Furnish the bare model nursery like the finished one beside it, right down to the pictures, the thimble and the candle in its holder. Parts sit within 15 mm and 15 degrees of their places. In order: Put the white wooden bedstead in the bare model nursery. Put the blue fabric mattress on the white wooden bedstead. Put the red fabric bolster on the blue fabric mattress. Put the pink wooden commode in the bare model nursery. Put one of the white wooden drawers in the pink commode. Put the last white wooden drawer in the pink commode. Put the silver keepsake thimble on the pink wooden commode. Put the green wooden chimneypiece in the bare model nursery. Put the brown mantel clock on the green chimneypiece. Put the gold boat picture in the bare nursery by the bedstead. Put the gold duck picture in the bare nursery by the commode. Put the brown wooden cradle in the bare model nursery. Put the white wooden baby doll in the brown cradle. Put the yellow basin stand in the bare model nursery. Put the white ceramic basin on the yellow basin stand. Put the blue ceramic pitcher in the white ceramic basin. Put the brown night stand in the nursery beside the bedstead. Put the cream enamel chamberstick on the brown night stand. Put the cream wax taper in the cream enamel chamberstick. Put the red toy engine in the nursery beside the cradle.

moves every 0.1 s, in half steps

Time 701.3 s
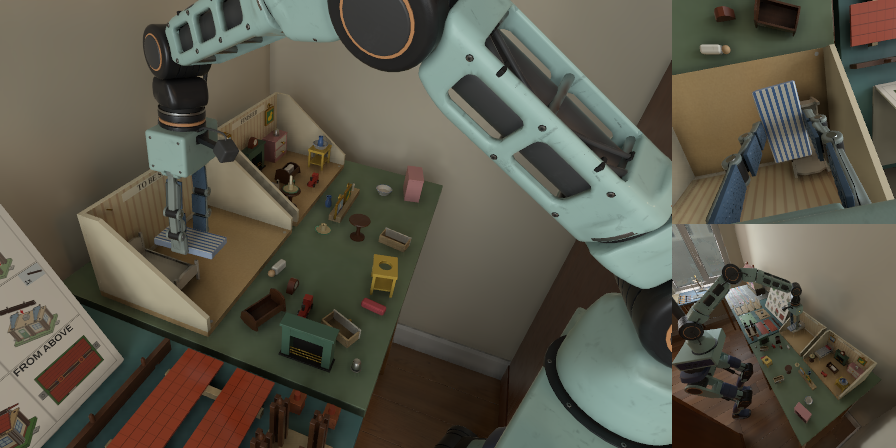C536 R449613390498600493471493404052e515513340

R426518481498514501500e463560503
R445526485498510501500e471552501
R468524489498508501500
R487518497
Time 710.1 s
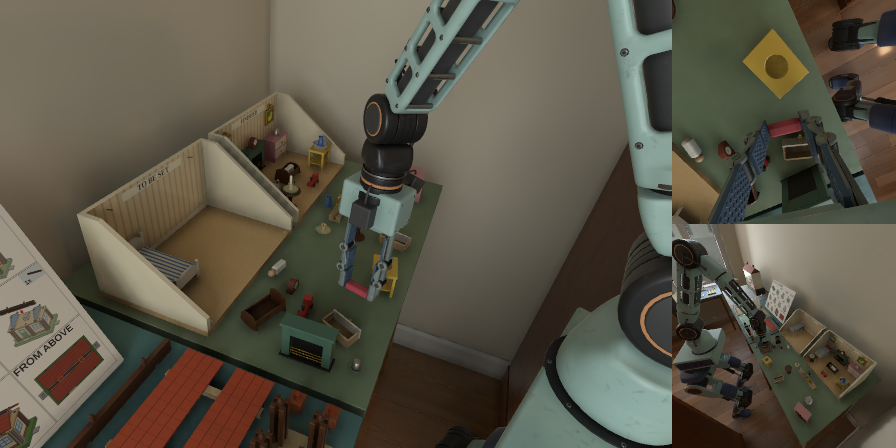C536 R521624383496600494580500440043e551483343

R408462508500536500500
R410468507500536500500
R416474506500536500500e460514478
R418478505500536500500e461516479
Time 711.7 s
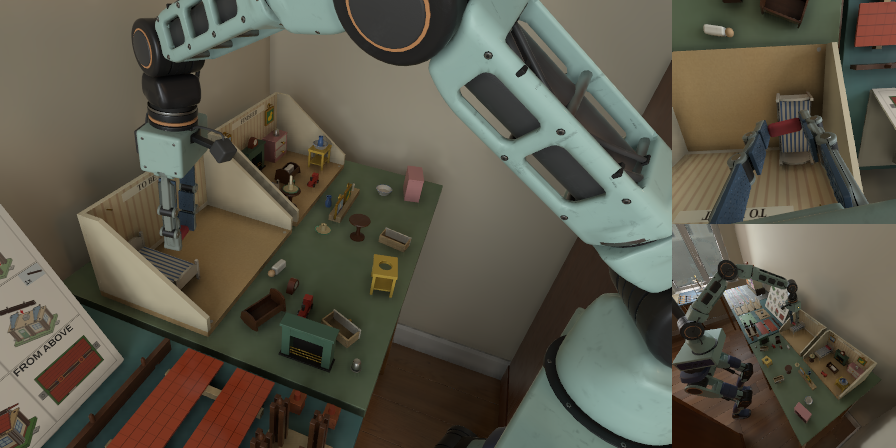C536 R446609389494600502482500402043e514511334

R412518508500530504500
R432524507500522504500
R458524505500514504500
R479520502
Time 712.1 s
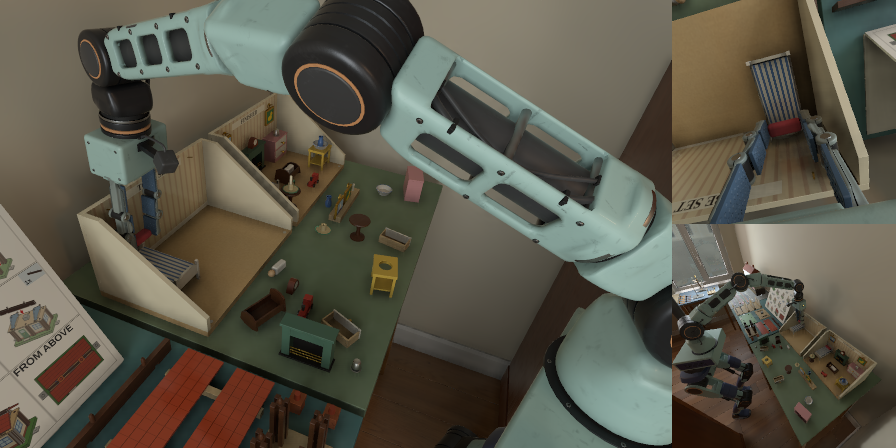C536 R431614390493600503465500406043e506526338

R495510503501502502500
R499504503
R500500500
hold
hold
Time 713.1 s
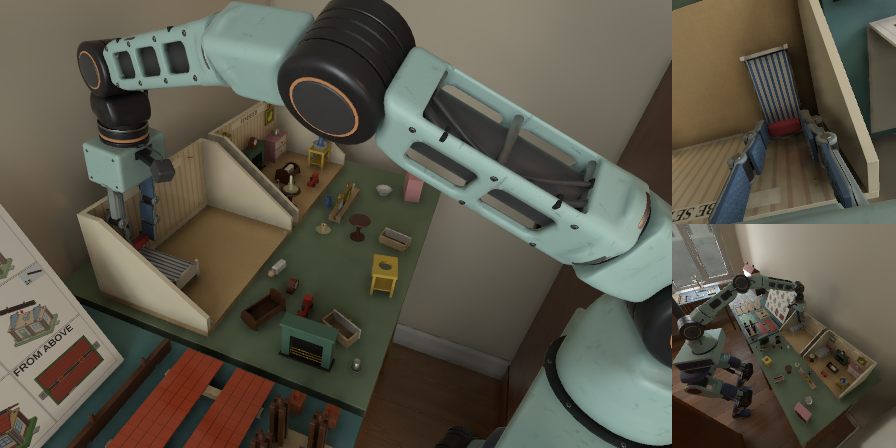C536 R430617390492600503465500406043e505529339

R498524501
R500520500
R500514500
R500510500501500502511
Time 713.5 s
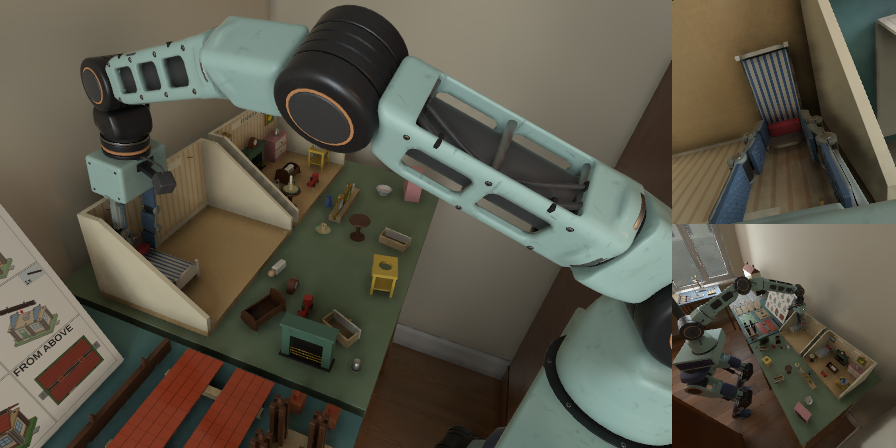C536 R430622390492600503465500406043e505531339

hold
hold
hold
hold
hold
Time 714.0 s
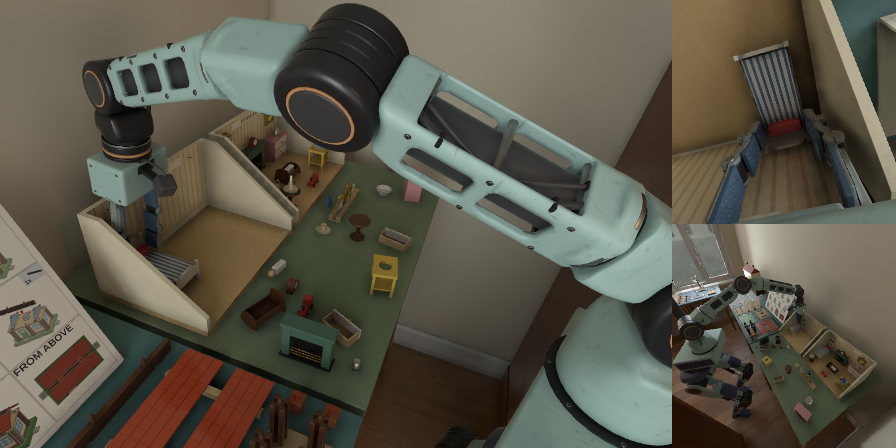C536 R430623390491600504465500406054e505530339

R500490500
R503478501
R506464504
R512464510499500498466
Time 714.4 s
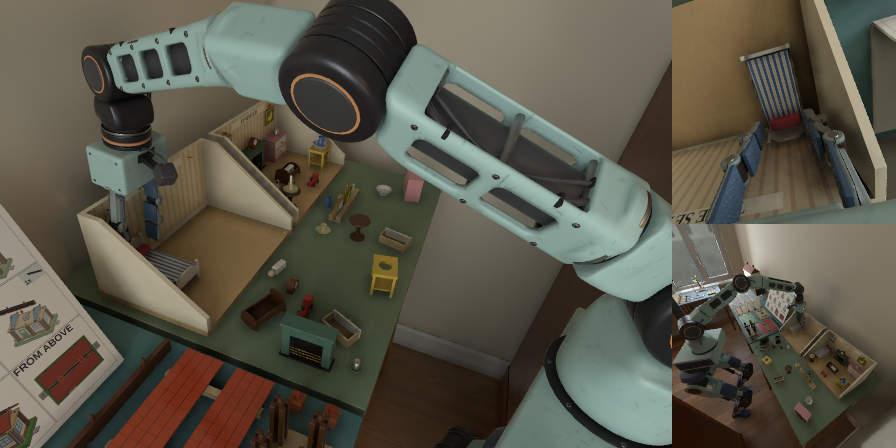C536 R430618391491600504465500406054e506528338

R525476523
R537496535
R545522540
R545540540e504498509
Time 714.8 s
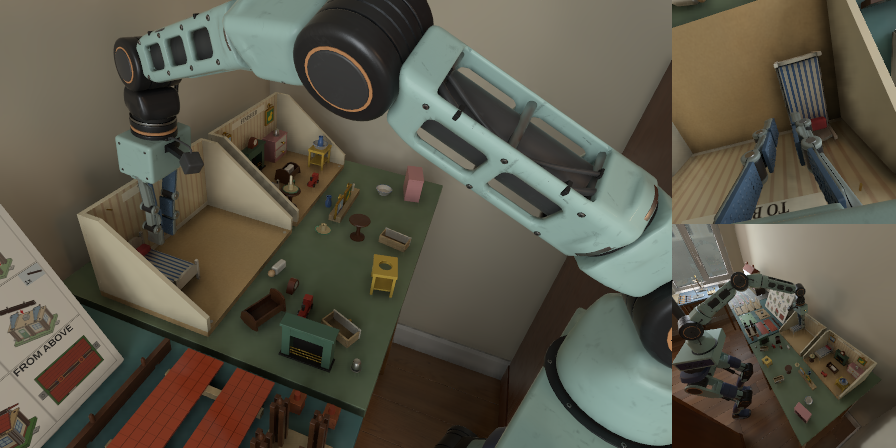C536 R439618399492600503465500407020e508524341

R533550530e500508504
R518548513502500499500
R509538504
R504524498
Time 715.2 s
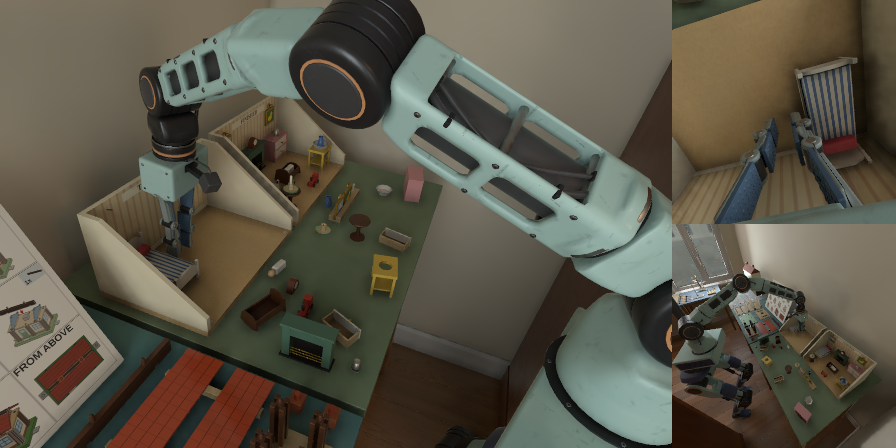C536 R443627402492600504465501407020e508526343

R500510500
R499504498
hold
hold
R499498498
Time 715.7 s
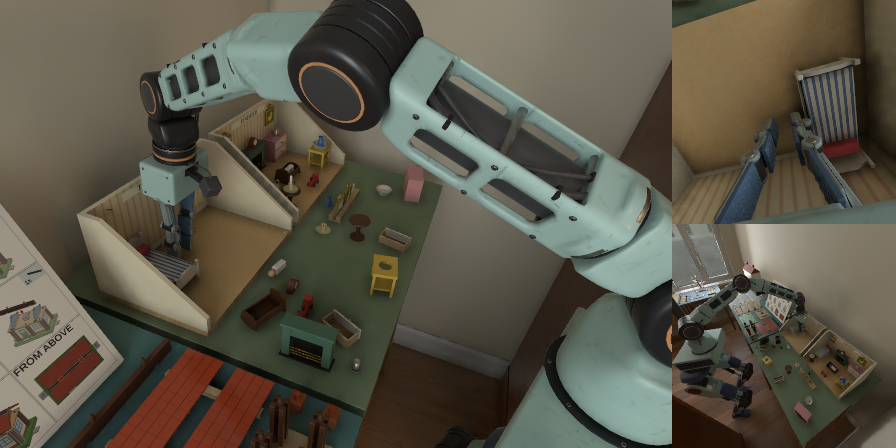C536 R443628401492600504465501407020e507527342

R497500495
R495500489
R495500485
R493500481
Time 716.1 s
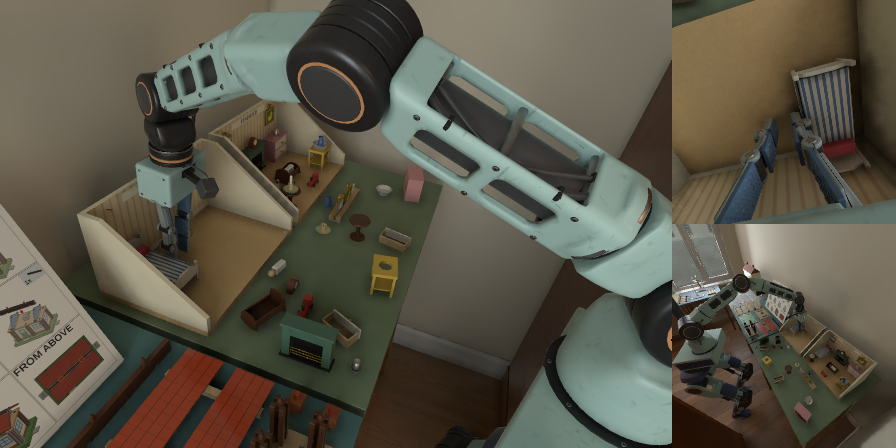C536 R442628399492600504465501406020e507526341

R493500481
R495500485
R496500487
R496500491
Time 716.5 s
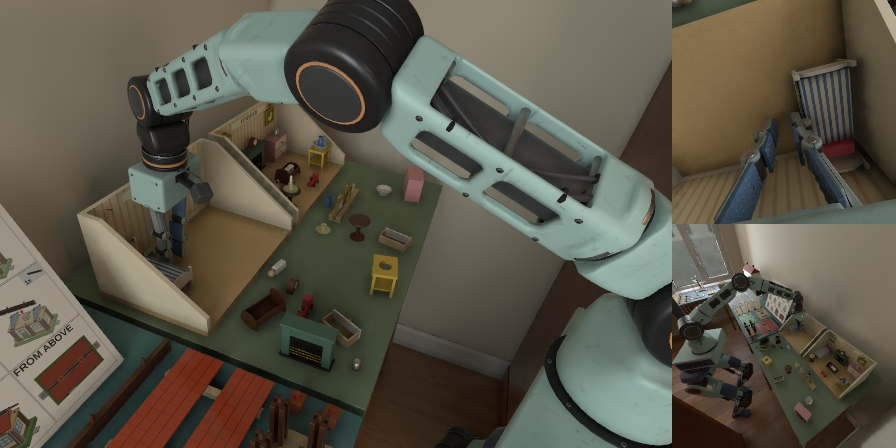C536 R441628396492600504464501407020e507526339

R497500495
hold
hold
R504492509
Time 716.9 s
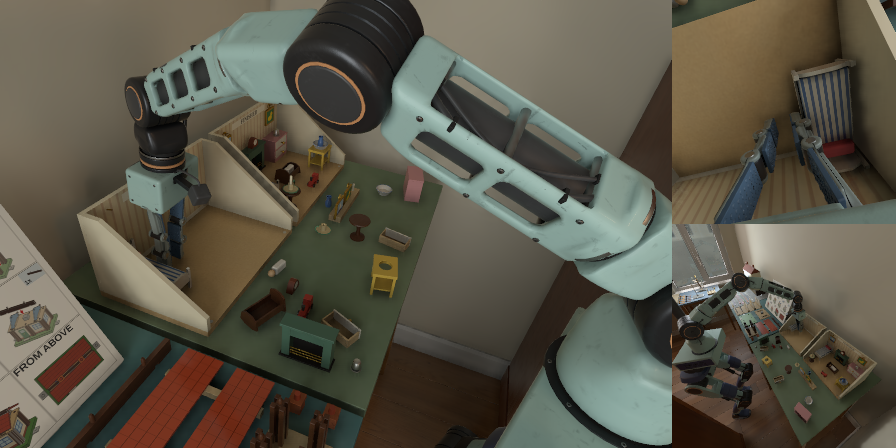C536 R440628395492600504465501407020e507526339

R513480518
R533468535499498503500
R553462548
R571460558499496503500
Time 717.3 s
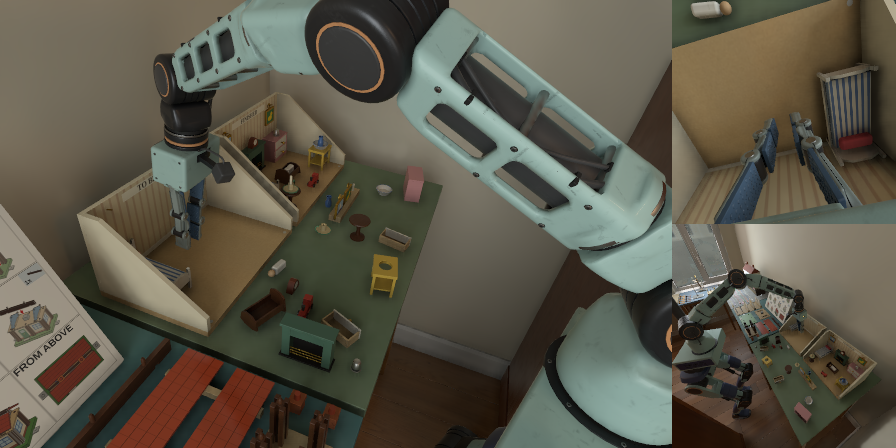C536 R449621404491599503466500406020e511520342

R582464562501496502500
R588466564501496502500e538456523
R584470561501494502500e539462525
R587472562502494504500e544464530
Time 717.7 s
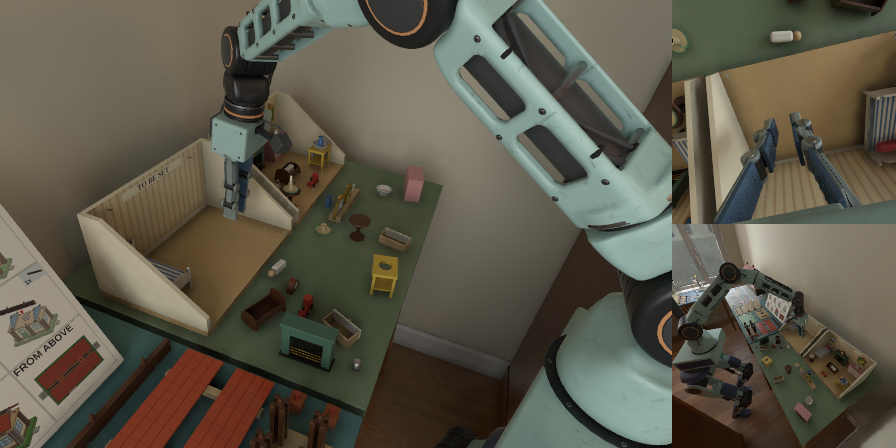C536 R468614417488599504470500405020e520509348

R588474561500494504500e545468531
R588476561499494503500
R590478560501494502500
R592480559501494502500
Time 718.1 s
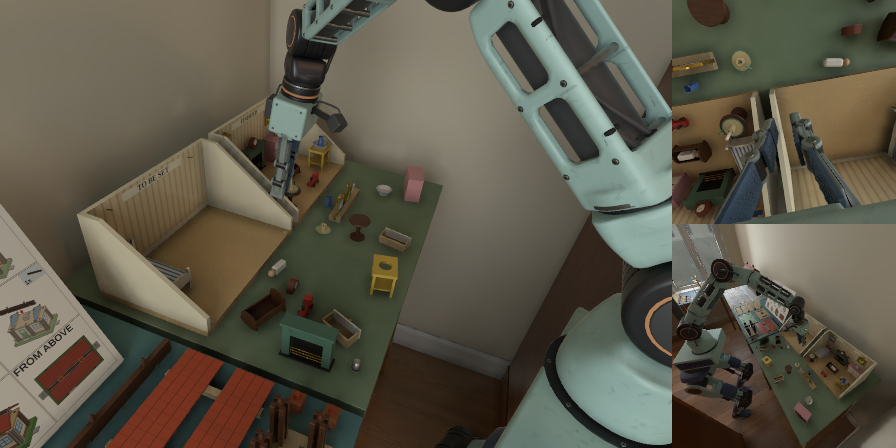C536 R488609431485599503474499403020e530503355

R589480558502494504500
R592484559502494504500
R592484559500494504540e540496536
R592486559499494503540
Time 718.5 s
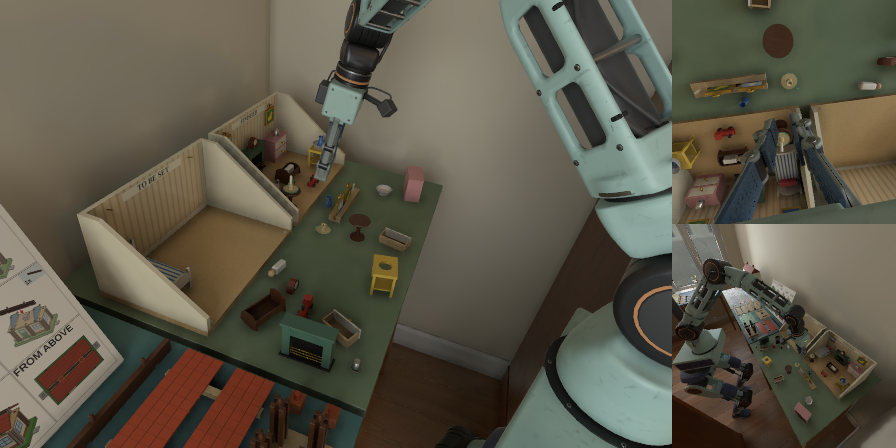C536 R508605444482598503479499402020e540500363

R590488560502494504540
R593490561502494504540
R593492561502494504540
R593496561502494504540
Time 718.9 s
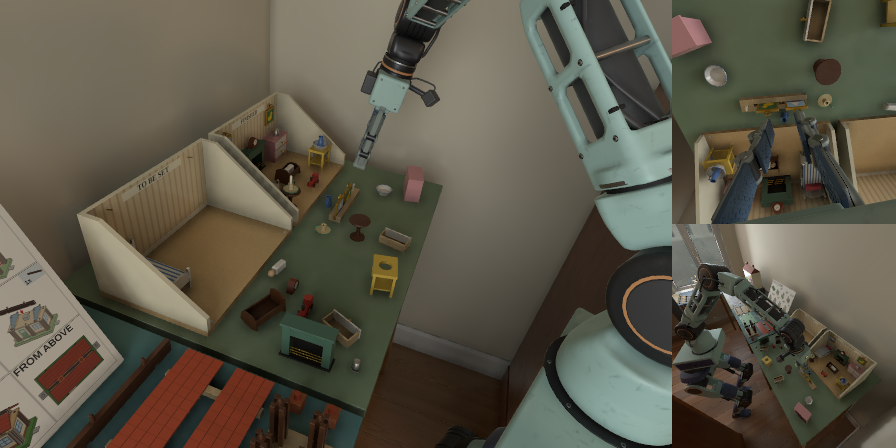C536 R528603457479598503484499401038e550501373

R593500561502496504540
R595504560502496504540e542528548
R595508560502496504534
R590512560502496504500
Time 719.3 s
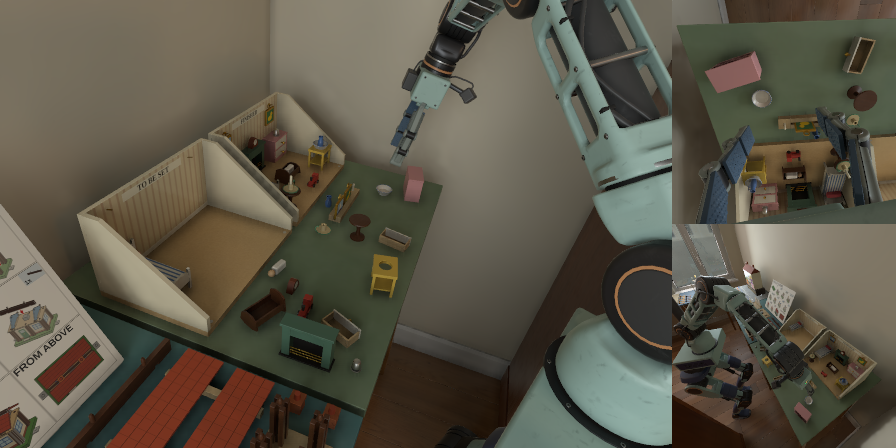C536 R549604470476597503487500401092e560507383

R587518557501496502500
R573526548501496502500
R554530538
R533528526503500501500
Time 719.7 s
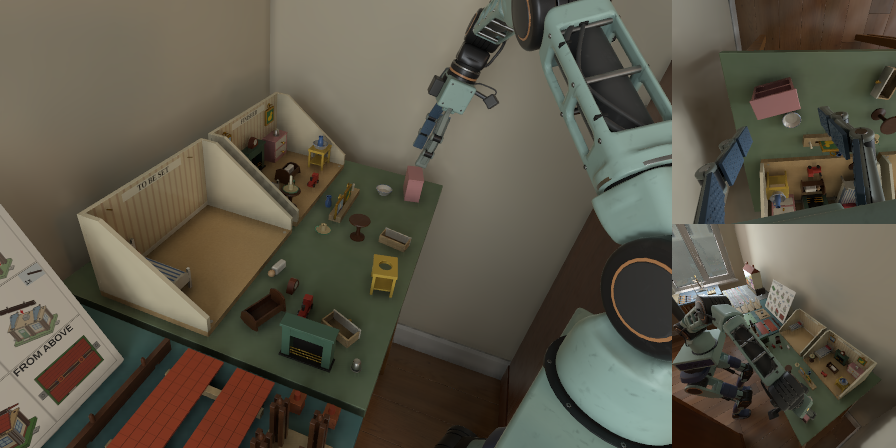C536 R562609479475597502490499401092e570518394

R516524514
hold
hold
hold
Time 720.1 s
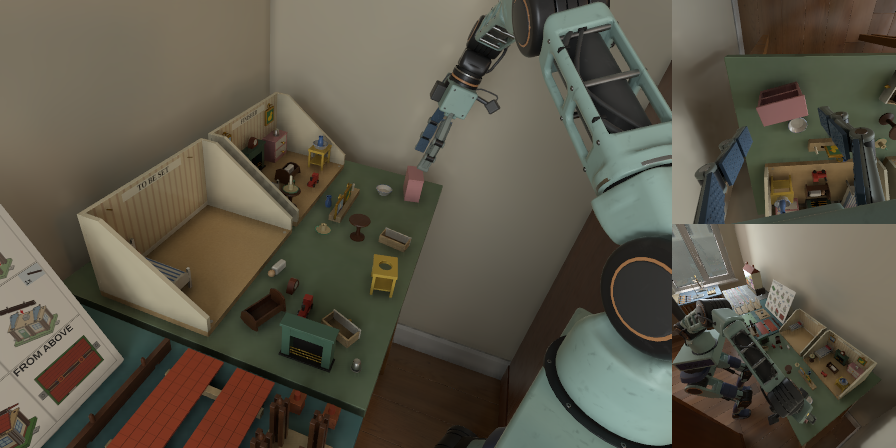C536 R564612481474597503489500401092e571520395

R500500500
R500502500
R498508501
R498516501
R496528500
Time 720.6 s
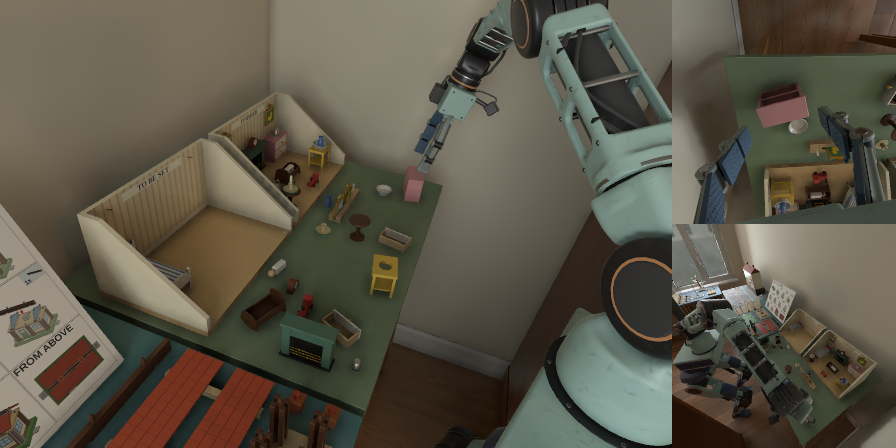C536 R564613481475597503489500401092e571521396

R494538501
R494540501
R497534499
R498522501
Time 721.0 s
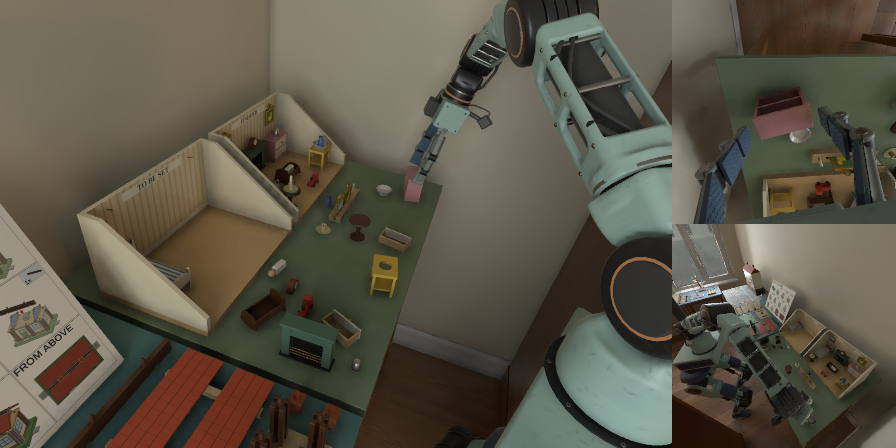C536 R563621481475597503489500401092e571524397

R498514501
Re492506502
hold
hold
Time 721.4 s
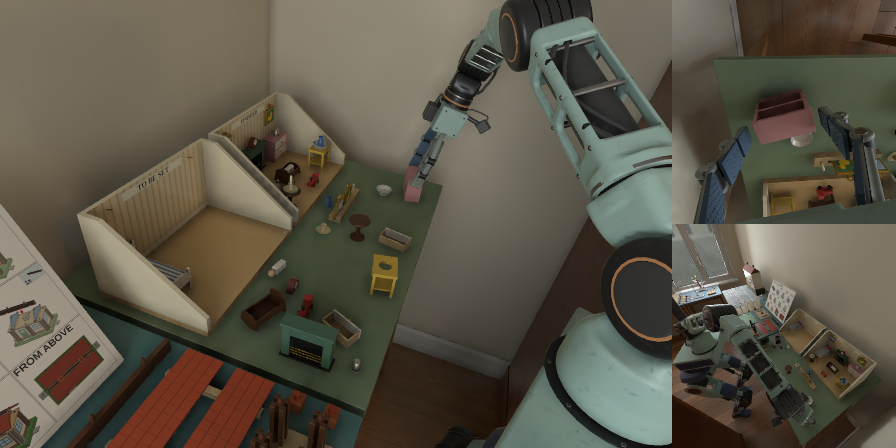C536 R563624481475597503489500401092e570525398

R499500498500500500477
hold
R500500500
hold
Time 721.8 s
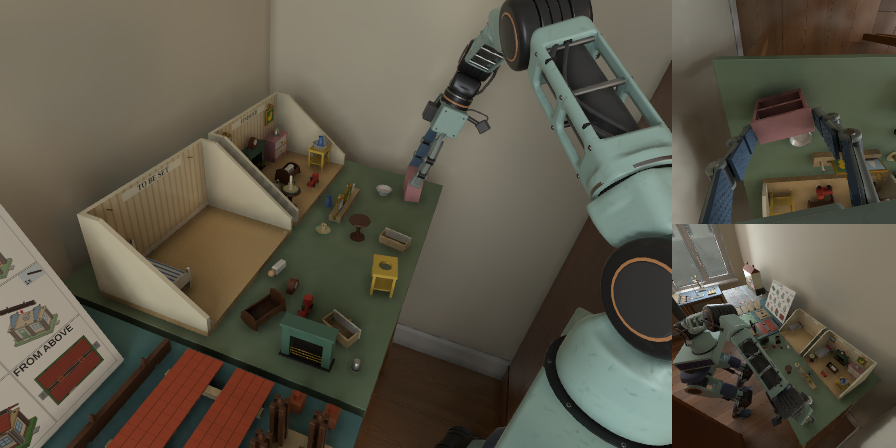C536 R563623481475597503489500401073e570525397

hold
hold
R500500500500500500496
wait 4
R497488499
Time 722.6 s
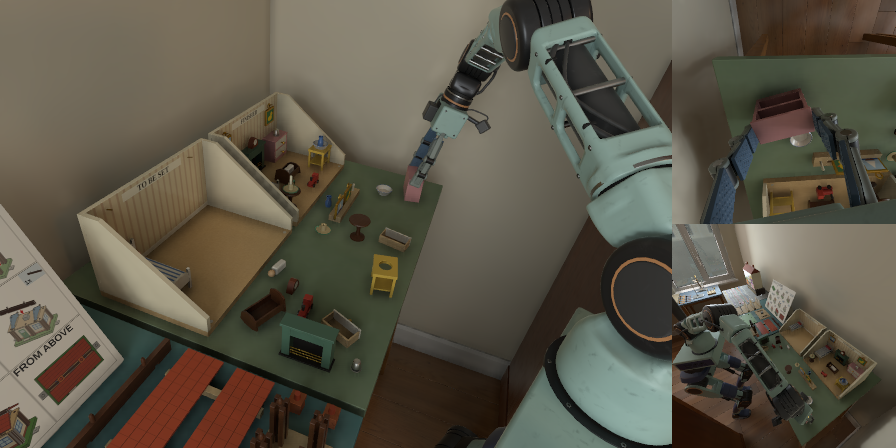C536 R563623481474597503489500401073e570525397

R494474496
R477458485
R456448470500502500500
R440444456499506498500
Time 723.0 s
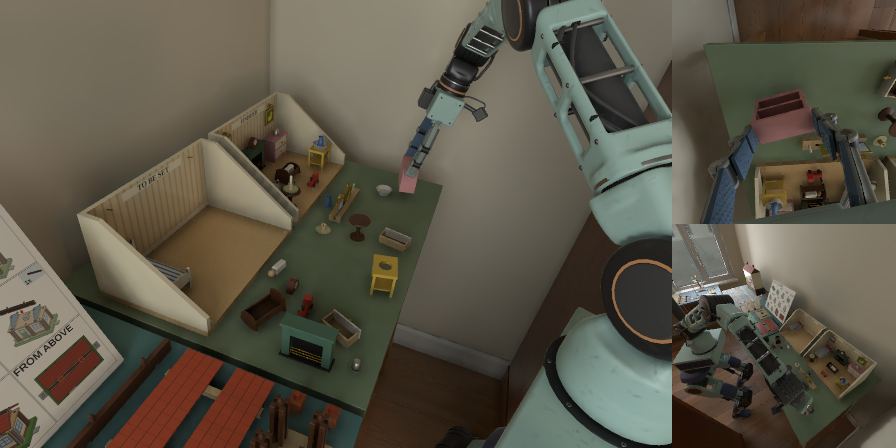C536 R558615478474597504489501401073e567518393

R430446445499506498500
R428452440500506500500
R426458436498506501500
R425464435497506499500e461454439
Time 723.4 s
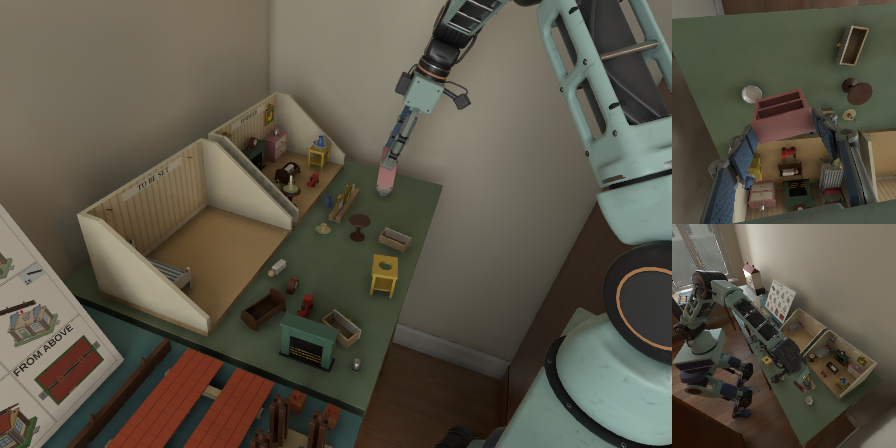C536 R542605465475597505483501401073e559504380

R425470435499506498500e461458439
R424474433500508500500e467460438
R421478432498508501500
R420484433498508501500
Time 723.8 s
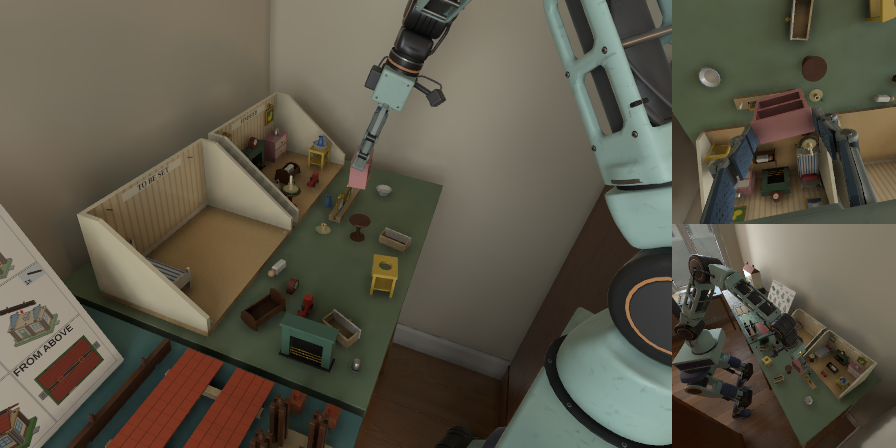C536 R523599448475597507477501403073e551495366

R419488435498506501500
R417490436498506501500
R414496440500508500500
R409502443500508500500
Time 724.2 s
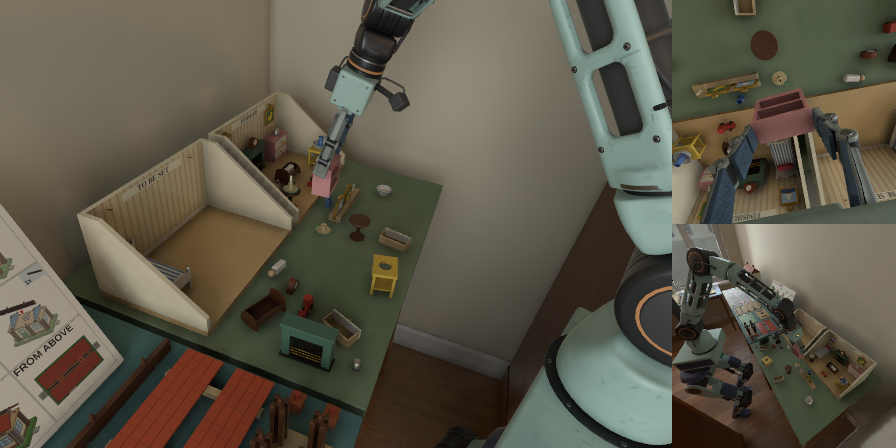C536 R504597435476597508471501404073e546491355

R407506448498506501500e461506466
R405514458498506501500
R402520464500506500500
R400522474501506502500
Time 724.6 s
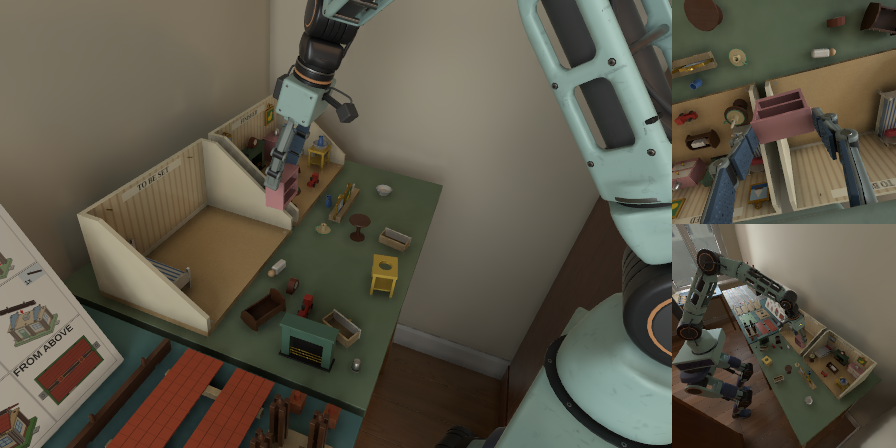C536 R483600426476597509467500406073e537494349

R401526485501506502500
R402532495
R399536503
R402534515
